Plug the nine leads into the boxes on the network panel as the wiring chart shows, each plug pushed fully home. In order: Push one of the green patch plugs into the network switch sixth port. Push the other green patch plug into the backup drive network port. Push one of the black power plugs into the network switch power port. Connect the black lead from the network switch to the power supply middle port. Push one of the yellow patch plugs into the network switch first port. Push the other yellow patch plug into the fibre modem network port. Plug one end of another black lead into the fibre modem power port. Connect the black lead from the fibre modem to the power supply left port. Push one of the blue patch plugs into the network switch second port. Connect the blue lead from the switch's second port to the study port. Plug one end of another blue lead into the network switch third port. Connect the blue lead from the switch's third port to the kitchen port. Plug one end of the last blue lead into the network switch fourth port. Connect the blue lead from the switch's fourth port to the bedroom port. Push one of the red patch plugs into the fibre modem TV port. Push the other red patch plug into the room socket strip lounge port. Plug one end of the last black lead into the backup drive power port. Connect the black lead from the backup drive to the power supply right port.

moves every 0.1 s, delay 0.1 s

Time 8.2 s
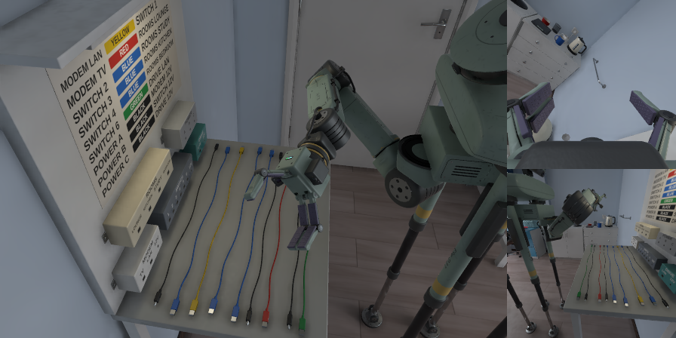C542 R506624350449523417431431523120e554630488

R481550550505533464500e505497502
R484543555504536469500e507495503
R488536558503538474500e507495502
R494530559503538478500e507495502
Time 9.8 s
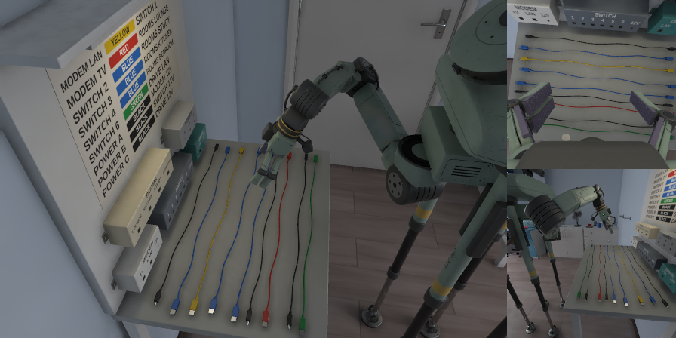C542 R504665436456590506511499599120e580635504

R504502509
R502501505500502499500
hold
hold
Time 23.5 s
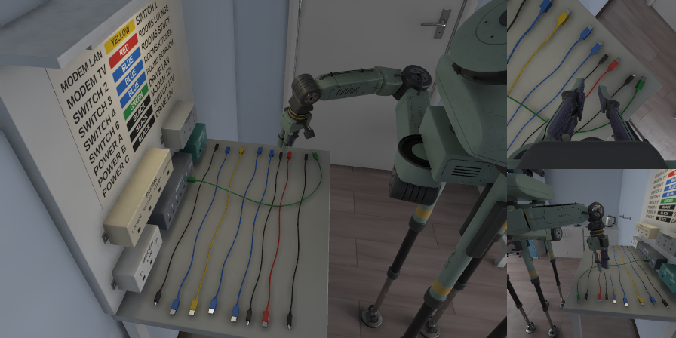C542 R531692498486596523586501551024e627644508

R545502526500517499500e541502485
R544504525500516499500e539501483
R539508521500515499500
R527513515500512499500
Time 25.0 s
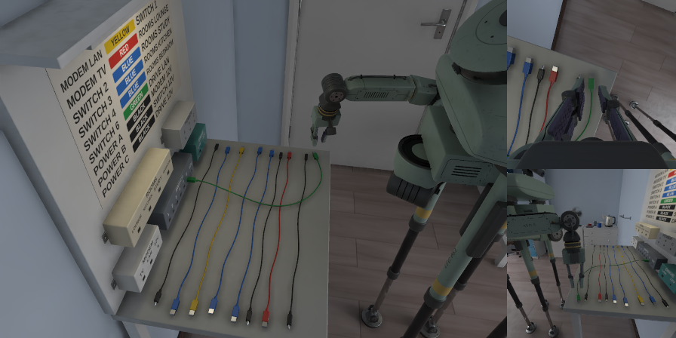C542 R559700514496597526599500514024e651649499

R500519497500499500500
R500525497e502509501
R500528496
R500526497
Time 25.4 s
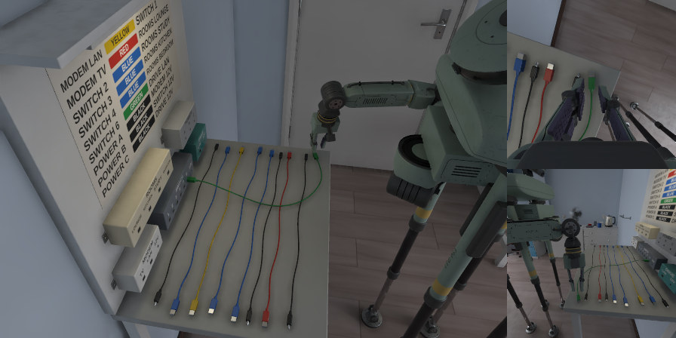C542 R559707513496597526599500515024e652652499

R500521498
R501516499
R500510500
R500505500
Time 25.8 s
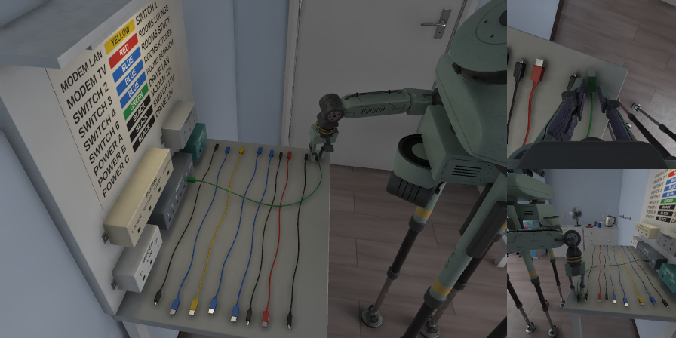C542 R559717512496597526599500515024e652657500

R500502500
hold
hold
R500501500500499500476
hold
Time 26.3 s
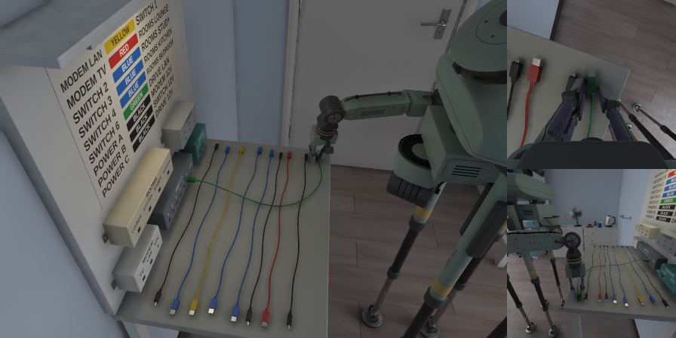C542 R559718512496597526599500515024e652658500

hold
hold
hold
hold
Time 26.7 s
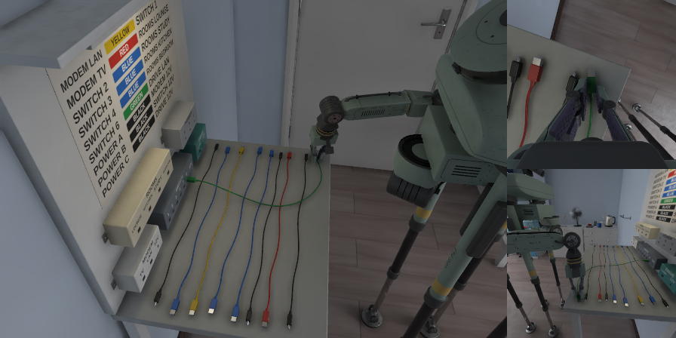C542 R559718512495597526599501516015e652658500

hold
hold
hold
hold
R500496500
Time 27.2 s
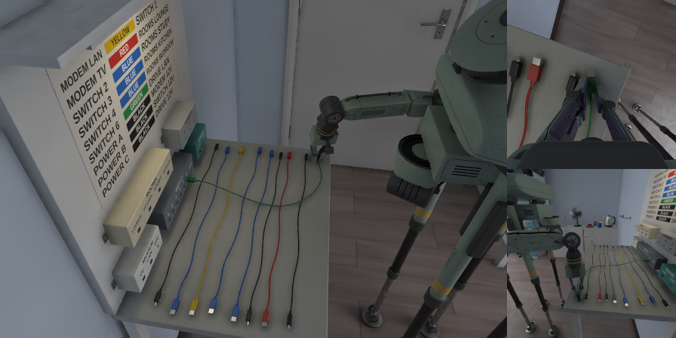C542 R559718512495597526599500516014e652658500

R500489500
R500476500500497500500e500486497
R498466500500494500500e500480496
R489465499500490500500
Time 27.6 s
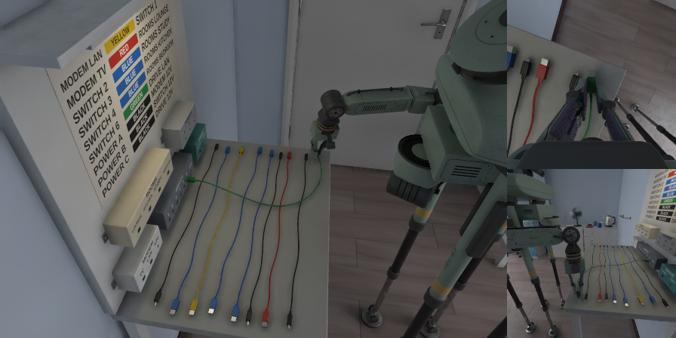C542 R559711512495597526598500519014e653655499

R478470497500487499500
R464481495500484499500
R455491494500482500500
R451496493500481501500e460497516
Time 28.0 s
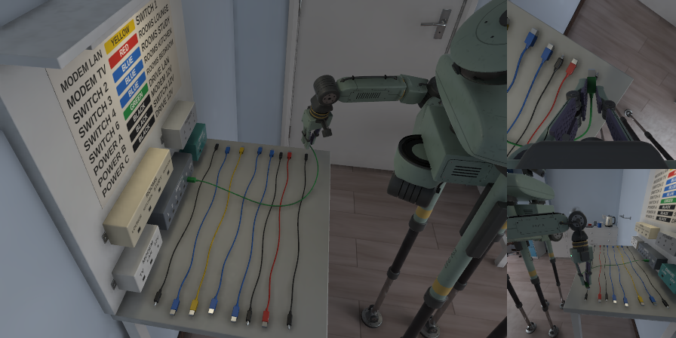C542 R547700510491597524592499539014e645649502

R450497492500481501500
R449496492501481501500
R448497493501481501500
R448497493500481501500e456501508
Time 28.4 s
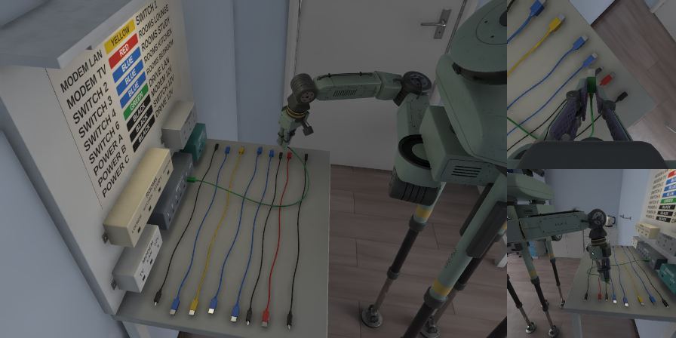C542 R525698507484597520577500563014e627649509

R449497493500481501500e458500505
R450496493501481501500e458502503
R450497493501482501500e457504501
R448497492500481501500e455503498
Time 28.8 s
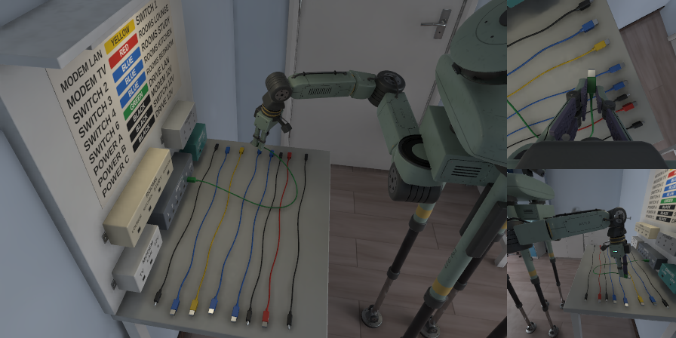C542 R504697504479597515557500582014e607650512

R448497493500481501500e456504496
R450499494500482502500e458504494
R452503496501483502500
R457511499501485501500
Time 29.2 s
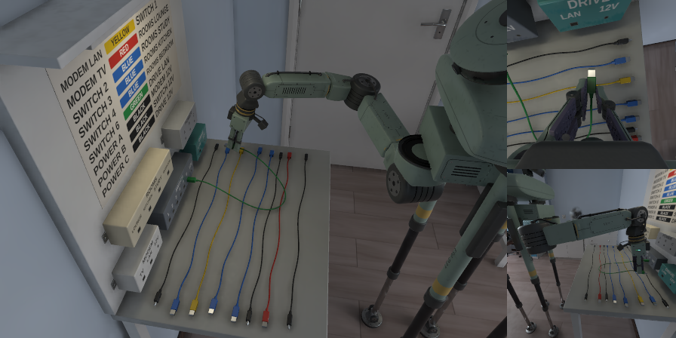C542 R481696501475597508532501595014e587651510

R463517501500488501500
R473515503500493501500
R482510504501497501500
R491504503
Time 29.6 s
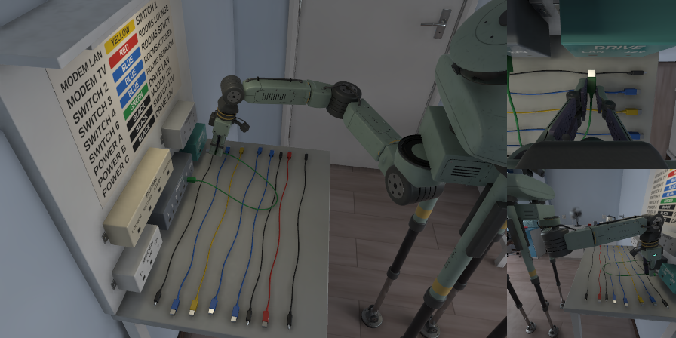C542 R467702502474596504517501598014e573656507

R496501501
hold
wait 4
R500500501
hold
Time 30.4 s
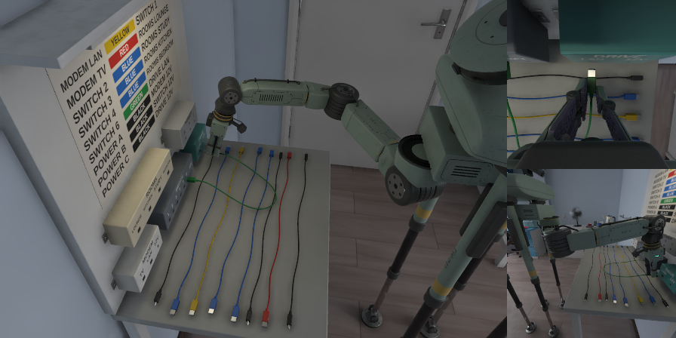C542 R465702502473596505517500599014e571657506

hold
R501500500
hold
hold
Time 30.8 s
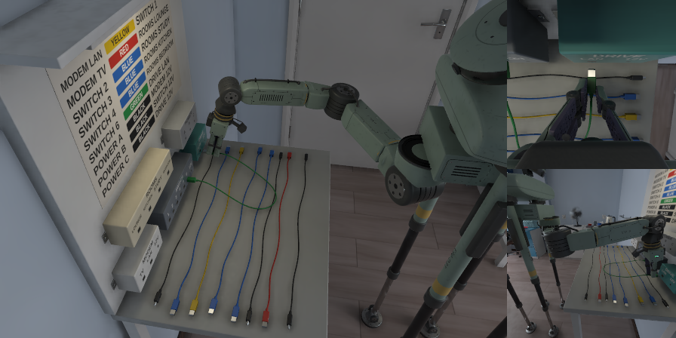C542 R466702502473596505517500599014e571657506

R499500500
R497500500e499497499
R496500500e496496498
R495500501
R494500501
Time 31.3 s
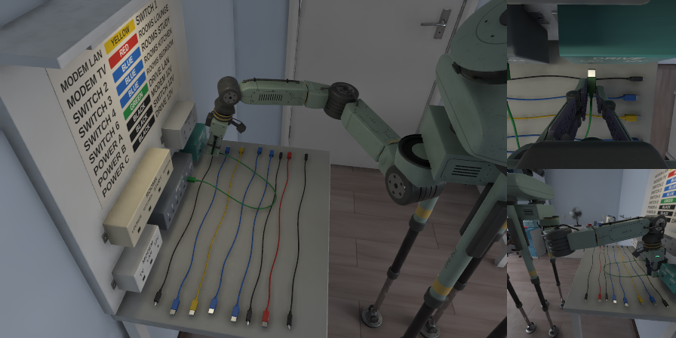C542 R465702503473596505517500599014e570656506

R494500501
R494500501
R495500501
R494500501
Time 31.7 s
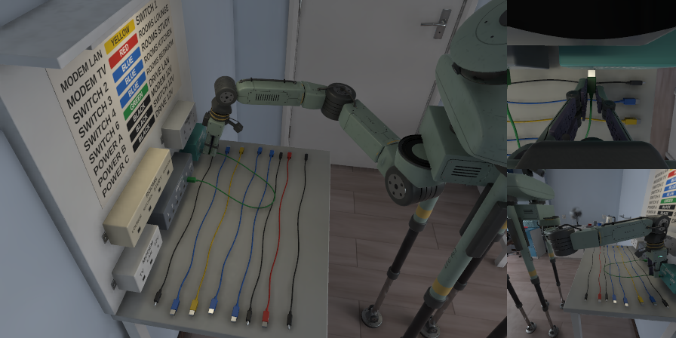C542 R462702503473596505517500599014e568656505

R493500501
R493500501
R493500501
R491500501
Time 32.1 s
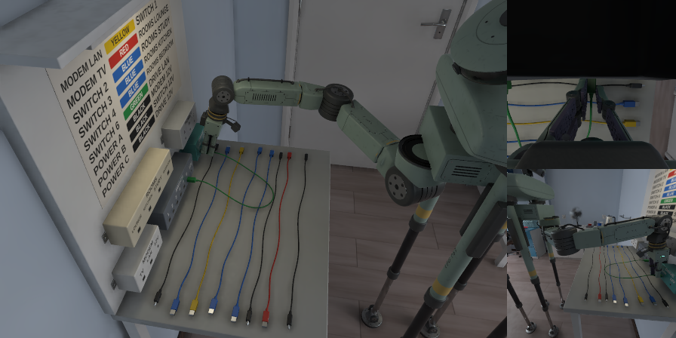C542 R460702503474597504517500599014e566656504

R491501501
R493501501
hold
hold
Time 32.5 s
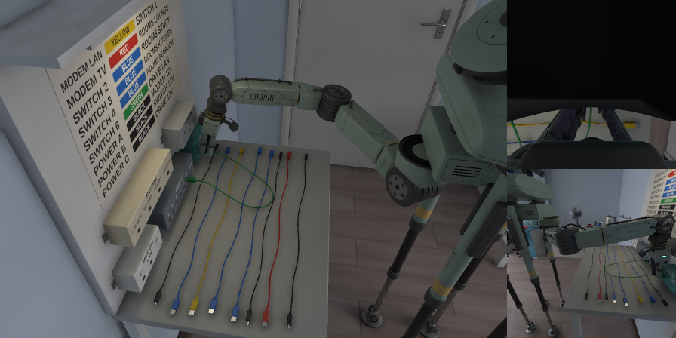C542 R459702504475597504517500599014e564656503

R497500500
R500500500500500502510
R501500500
hold
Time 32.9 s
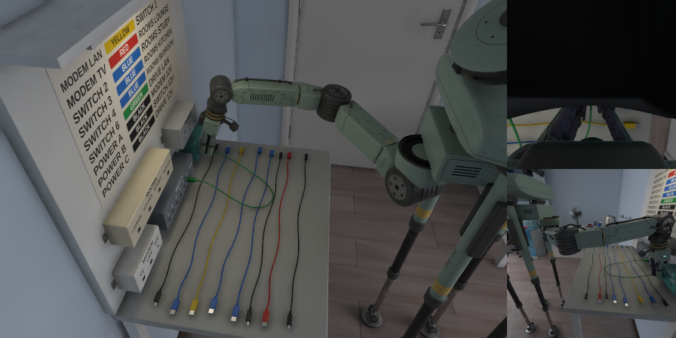C542 R459702504474597504517500599014e564656503

hold
hold
R502496500
R506492499
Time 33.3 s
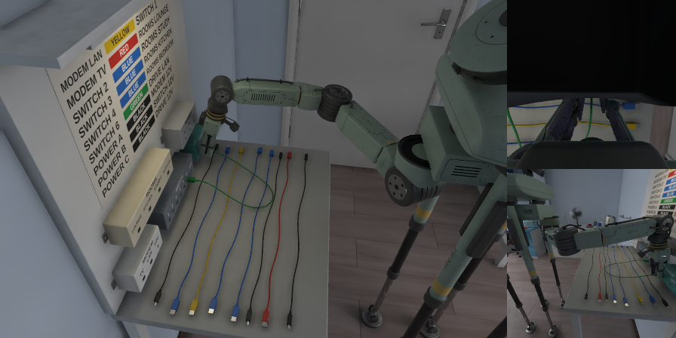C542 R459702504473596504517500599024e565657504

R512486498500502500500e512491504
R516483497500504500500e516488505
R521483496500508500500e519488506
R523486496500513500500e517487505
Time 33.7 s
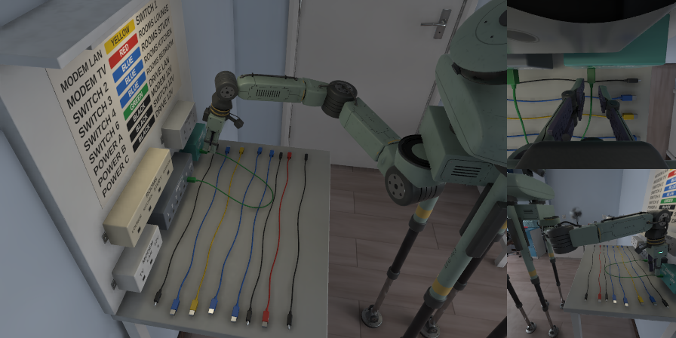C542 R464697503473596505520500598024e569653505

R521490498500517499500
R518493500500518499500
R513497505499519500500
R507499511499519500500
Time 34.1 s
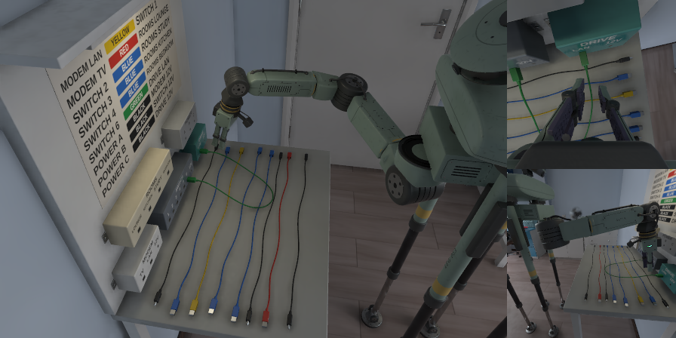C542 R473692502475596512542500591024e576649507

R503500514500519499500
R501501515500519499500e496494497
R500501515500519500500e496494497
R500500516500519500500e495496497
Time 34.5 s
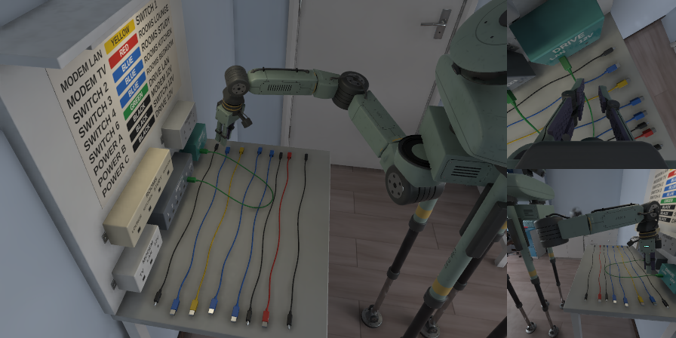C542 R475692507480596518566500575024e576647506

R500501516500519500500e493498497
R500501516500519500500e492496496
R501501516500518500500
R501500516500518500500
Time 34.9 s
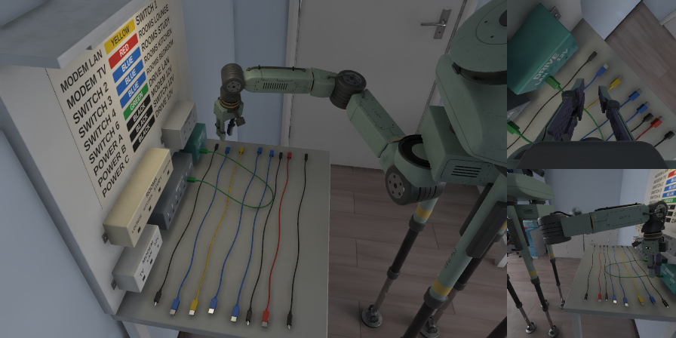C542 R475692514486596522585500553024e573645505

R500501516500519500500
R500501516500520499500
R500502515500519500500
R499503515500519500500
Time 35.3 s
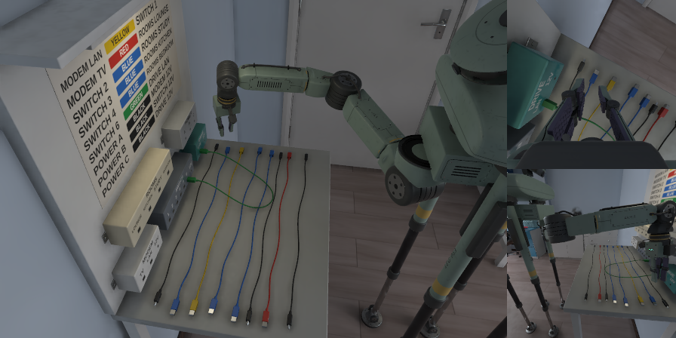C542 R475693521493597525596500527024e569645503

R495507513500519500500e484501492
R491511509501518500500
R490512505501515500500
R490513503500512500500
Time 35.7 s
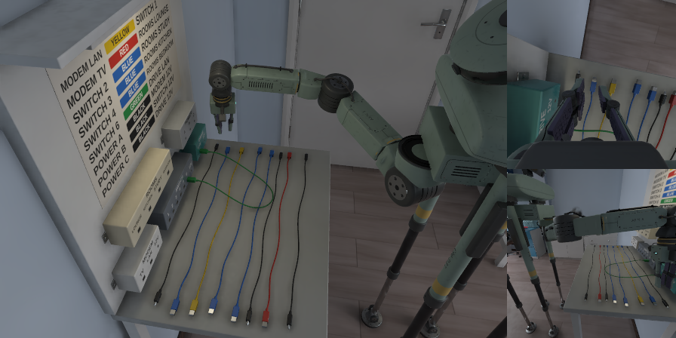C542 R473696527500597526600500499024e562646500

R493510501500507500500
R497506500
hold
hold
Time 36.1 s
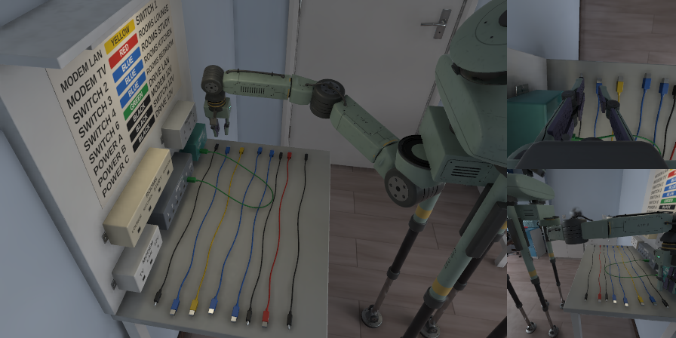C542 R471700527504597525599500487024e557649498

hold
R497505500501501503500
R495511499501501505500
R493518499501501507500
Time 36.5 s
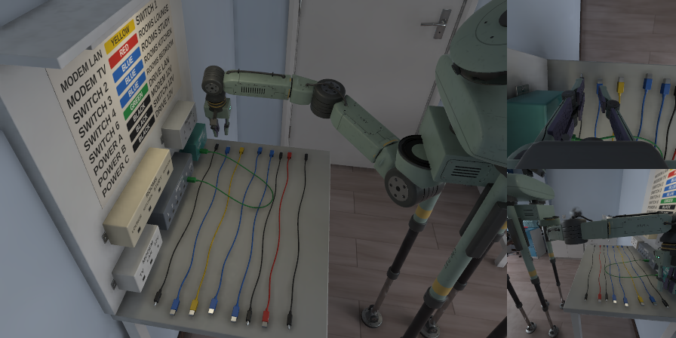C542 R470700527502597526599502487024e558650498

R490523498501501510500
R490525498501501510500e513511509
R492523498501501509500
R495520499501501506500
